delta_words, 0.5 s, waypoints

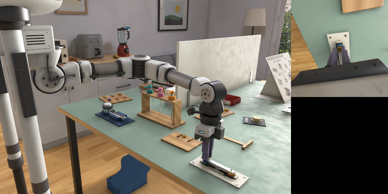R 206 425 692, -1 100 0, 66 0 75, 14. Base. Camera 1317, 0 30 95, 100 1 0

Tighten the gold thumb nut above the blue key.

R right 0 ccw 11 open 15 B499500500
